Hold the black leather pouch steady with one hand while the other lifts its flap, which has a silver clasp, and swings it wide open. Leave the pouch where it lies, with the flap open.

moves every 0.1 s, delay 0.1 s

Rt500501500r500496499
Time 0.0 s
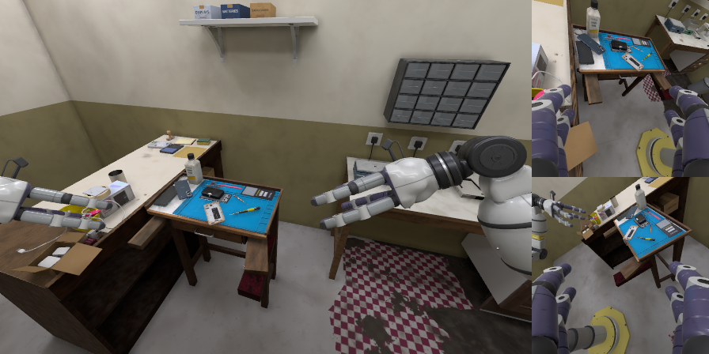C532 R552598370422558523552540576202t529383735i529616735m471616735r471384735e667628279 L357614379556567549581468451201t529617735i529383734m471383734r471617734e303630244

Rt500498498r500487494
Rt500520507r500487494
Rr500487494
Rt500521506r500487493
Rt500521505r500487493
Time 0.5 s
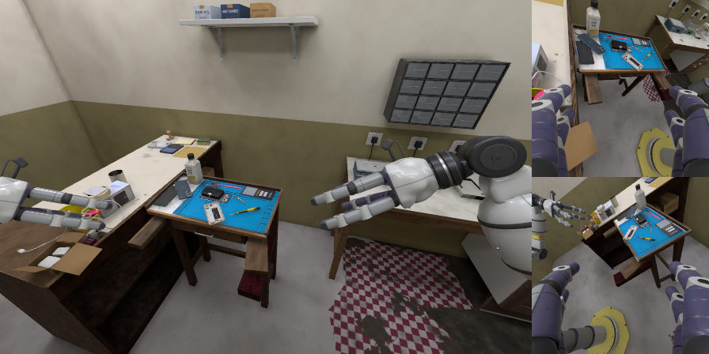C532 R552598371422558523552540576187t529404741i529616735m471616735r471366727e667628279 L357614379556567549581468451201t529617735i529383734m471383734r471617734e303630244

Rt500521504r500487492
Rt500521503r500488492
Rt500521502r500488492
Rt500521501r500488491
Rt500521500r500488491
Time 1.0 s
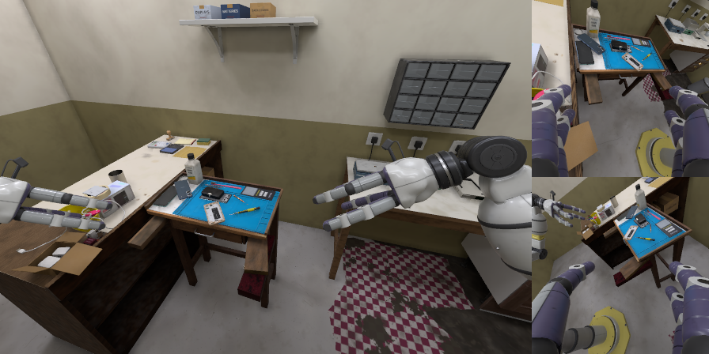C532 R552598371422558523552540576152t529439746i529616735m471616735r471347715e667628279 L357614379556567549581468451201t529617735i529383734m471383734r471617734e303630244

Rt500520500r500490492
Rt500515499
Rt500509499r500497497
R497498503501500499500t500504499 L503500502
R492496508503500499500t500504499 L508499506501499500500
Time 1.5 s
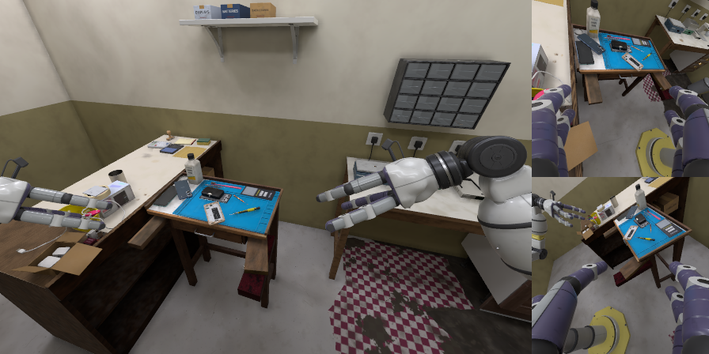C532 R551597371422558523552539576130t529461745i529616735m471616735r471337706e666627279 L357614379556567549581468451201t529617735i529383734m471383734r471617734e303630245

R483491518507499497500t500504499 L516499513502499501500
R474485528512498495500t500503499 L525498520504498502500
R467480535515499494500t500503499 L532497525505498502500
R466480535516500494500t500503499 L533497526505498501500
R466480535517500494500t500503499 L533497526506498501500
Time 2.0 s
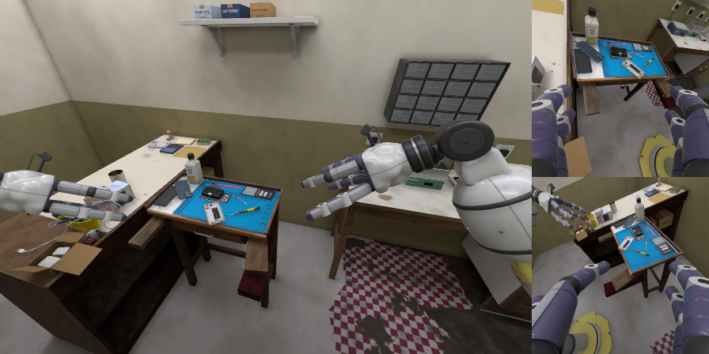C532 R538590386426559532551519584125t529466744i529616735m471616735r471337706e656620293 L371613390553566553583473452201t529617735i529383734m471383734r471617734e301624252

R467480536517500495500t500502499 L533497525507497501500
R466480537517500495500t500502498 L534497526507497500500
R467481536517500495500t500502498 L533497526507498500500
R466481536517500495500t500503498 L534496527507498500500
R466481537517500495500t500504498 L534497527507498500500
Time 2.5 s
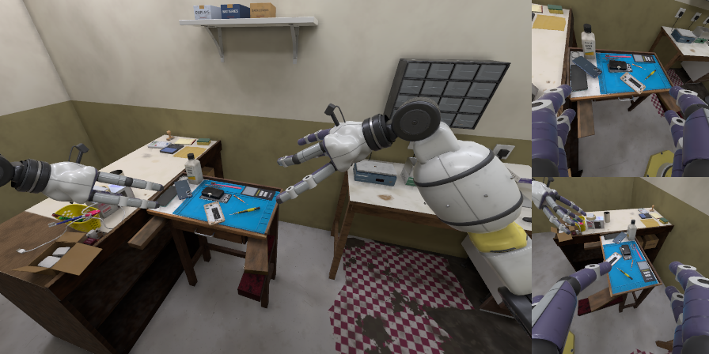C532 R519580406431556545548489587121t529470741i529616735m471617735r471336706e642611307 L388611405547563561587480454201t529617735i529383735m471383734r471617735e299615262

R467481536517500495500t500505498 L533497526507498500500e506498523
R467481536518500495500t500505498 L534496527507498500500e508498526
R468483536518501496500t500504498 L533497528507498500500e510500527
R469483535517501496500t500503498 L531497527506499500500
R469483535517500496500t500503498 L531498526506499500500
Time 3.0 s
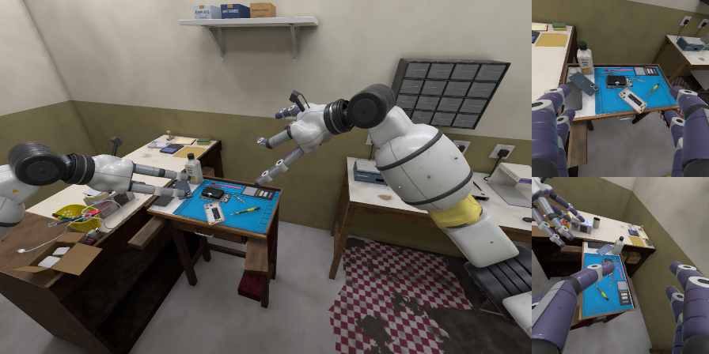C532 R502570426435549558543460581114t529477738i529616735m471617735r471336706e627602317 L404610420543559568589486456201t529617735i529383735m471383734r471617735e303611279

R467483537517500496500t500503498 L532499528506498500500e522516531
R468485537517500496500t500504498 L532499529506498500500e524516530
R468483537518500495500t500504498 L532498529506498500500
R467483539518500495500t500504498 L532498530506498501500
R468486538517500496500t500503498 L530500530506498501500
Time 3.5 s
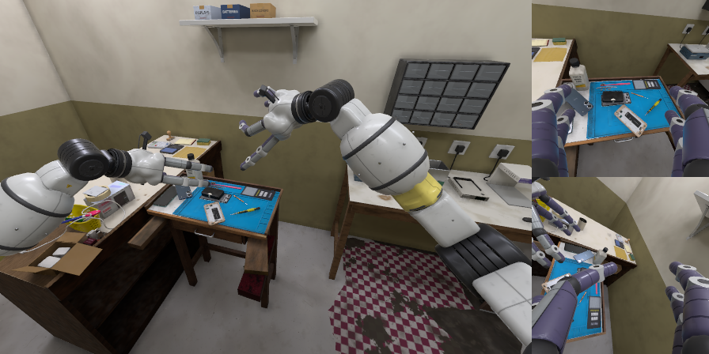C532 R484561446437538568534434568108t529483734i529617735m471617735r471336706e611593323 L420609436539555574591492459201t529617735i529383735m471383735r471617735e318620297

R468487539517500496500t500503498 L530499531506498501500
R469487539518500496500t500502498e469489507 L528499532506497501500
R472489536516500496500t500502498 L524500530506497501500
R477493531514500497500t500503497 L520501526505498500500
R485496522510501498500t500503497 L513501520504499500500
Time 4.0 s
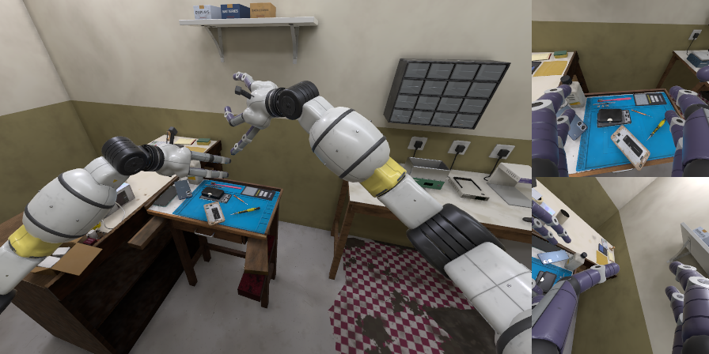C532 R468555466437525574524416549104t529487731i529616735m471617735r471336706e594584327 L434609452534550580592497462201t529617735i529383735m471383735r471617735e334626312

R491498514507501500500t500503498 L507500512503499500500
R496498508505501500500t500501499 L504501506
L501501503
L500500501
L500500500501500500500
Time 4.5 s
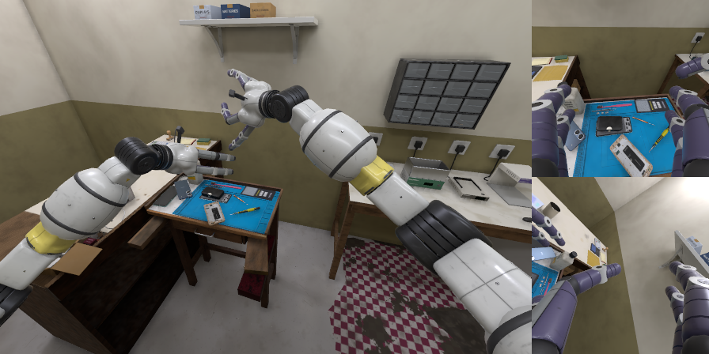C532 R465554470438520576524413543101t529490728i529616735m471617735r471336706e591584327 L436609456534548581593498462201t529617735i529383735m471383735r471617735e337627314

R500500500t500500501
hold
hold
R500500500t500499500
R500504500e495509499 L500504500e497501500
R500510500e490522498 L500510500e493502500
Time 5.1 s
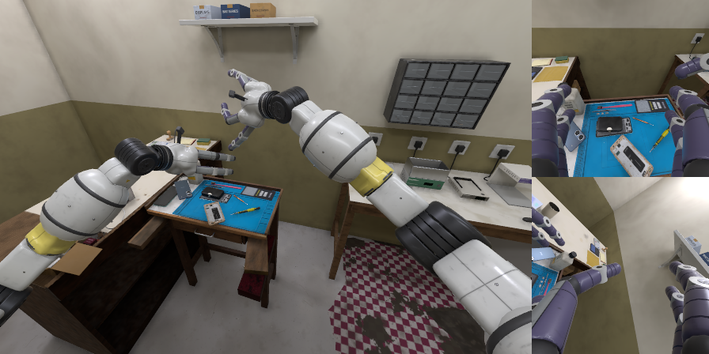C532 R466554470438520576524413542102t529489729i529616735m471617735r471336706e590586327 L436609456534547582593499463201t529617735i529383735m471383735r471617735e336627313

R499519501e487532498 L500518500e491506499
R499525501e486538497 L500523500e490510498
R500526501e488538497 L500525500e491513498
R500525500e490536497 L499524500e493515498
R500522500e491531498 L500522500e495515499
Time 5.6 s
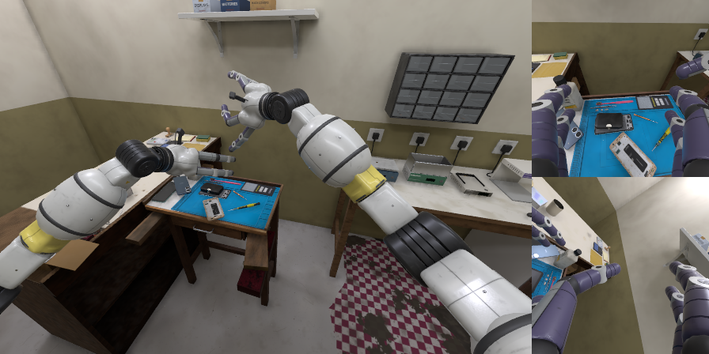C532 R465556470438521576523413543102t529489729i529616735m471617735r471336706e584594325 L435610456533547582593499463201t529617735i529383735m471383735r471617735e332624313

R500519501e493526499 L500518500e496514500
R500519500e493526499 L500518499e496515501
R499522500e492529499 L500522499e496517500
R499522500e492529499 L500522500e497517501
R500521501e492528499 L500521501e497517500
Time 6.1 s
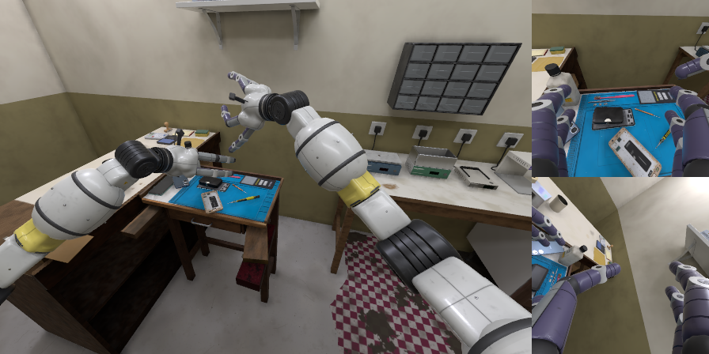C532 R465556470438520576524413543102t529489729i529616735m471617735r471336706e580597324 L435611455533547582593499463201t529617735i529383735m471383735r471617735e330621312

R500519500e492527499 L500519500e497516501
R500520500e491528499 L500520500e496516501
R499518500e490527499 L500517500e497515502
R500510500e489521499 L500510500e497510502
Re491511499 Le497502502
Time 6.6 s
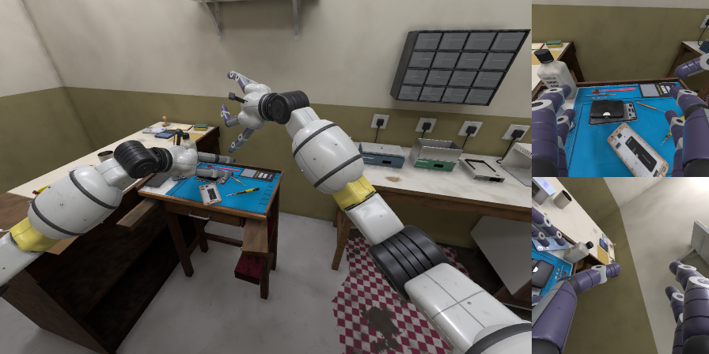C532 R465554469438520576524413543102t529489729i529616735m471617735r471336706e576599323 L435609454534547582593499463201t529617735i529383735m471383735r471617735e328618312

Rt500501500
hold
hold
hold
Re503498501
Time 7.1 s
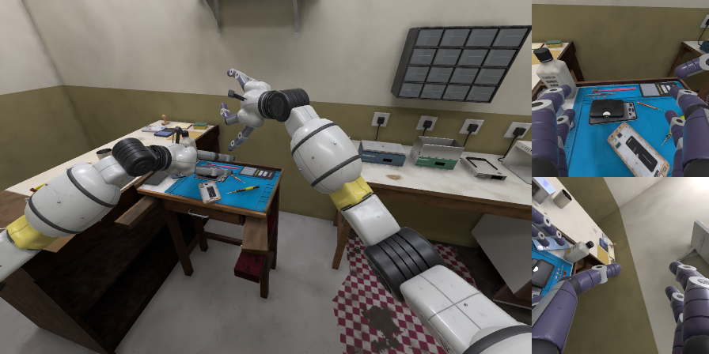C532 R465553468438520576524413542101t529490729i529616735m471617735r471336706e574599322 L435608454534547582593499463201t529617735i529383735m471383735r471617735e328616312

R499499500e514491503
Re524484505
R501501500e528480506
Re529477506
Re528473506
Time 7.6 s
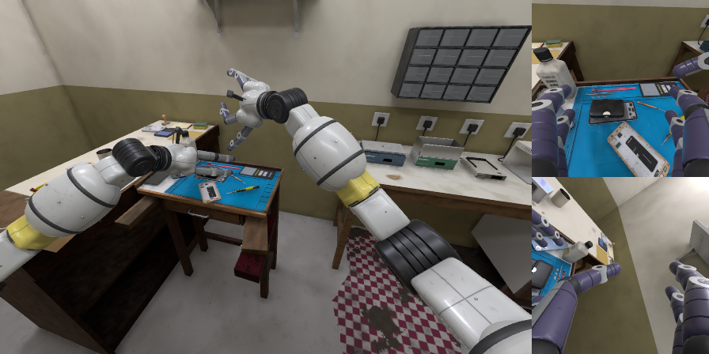C532 R465553469439519577525413542101t529490729i529616735m471617735r471336706e585591325 L435608454534547582593499462201t529617735i529383735m471383735r471617735e328616312

Re526471505
Re523471504
Re522469503
Re521467502
Re519467501
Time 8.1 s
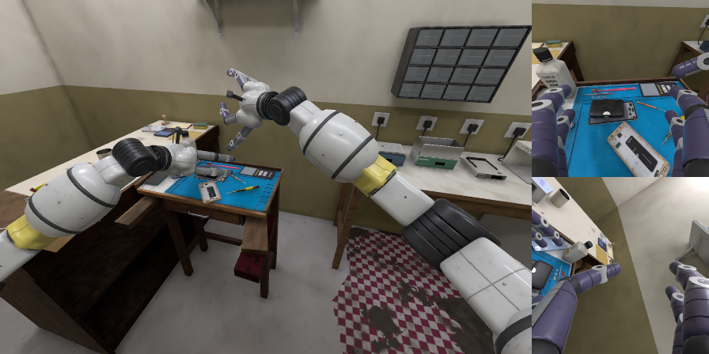C532 R465553469439519577525412541101t529490729i529616735m471617735r471336706e596577327 L435608454534547582593499462201t529617735i529383735m471383735r471617735e328616312

Re516466501
Re514465500
Re514462498
Re509463499
hold
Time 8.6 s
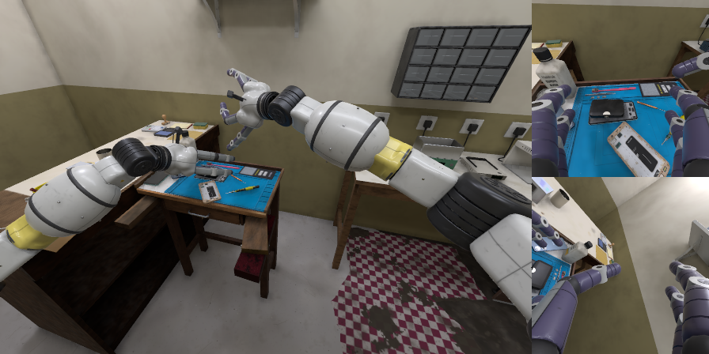C532 R465553469439518577525412541101t529490729i529616735m471617735r471336706e602561327 L435608454534547582593499462201t529617735i529383735m471383735r471617735e328616312

hold
hold
hold
hold
L501502502501500499500
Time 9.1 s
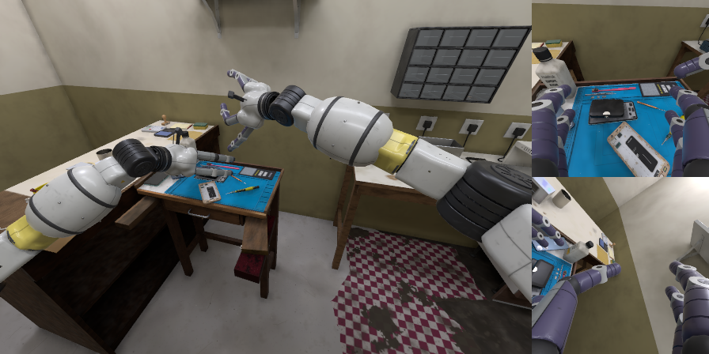C532 R465554469438520576524413542101t529490729i529616735m471617735r471336706e603559327 L435609454534547582593499462201t529617735i529383735m471383735r471617735e328617312

L501506505503500499500
L503513509505500498500
L504517511508500497500
L504521511509500496500
L503521511510500496500
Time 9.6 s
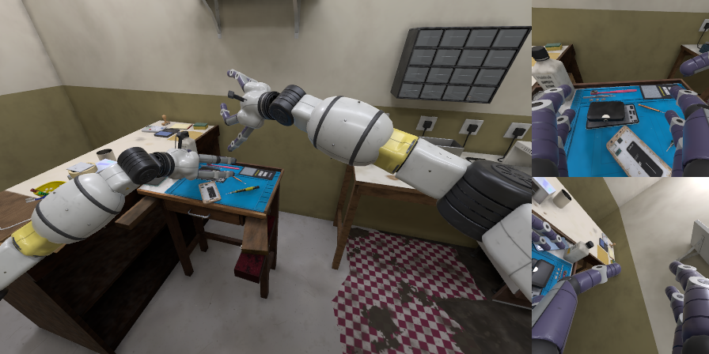C532 R465554469438520576524413542101t529490729i529616735m471617735r471336706e603559327 L437614458535540585593499462201t529617735i529383735m471383735r471617735e329624308

L503520508509500496500
L503518505508500496500
L502515504506500497500
L501511503505499498500
L500508502
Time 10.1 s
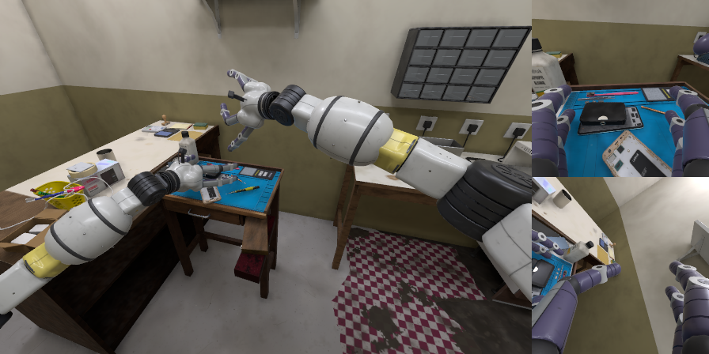C532 R465554468438520576524413542101t529490729i529616735m471617735r471336706e603559327 L438622462538527589592498461201t529617735i529383735m471383735r471617735e332634302

L500505500502500499500
Re502496499
hold
hold
hold
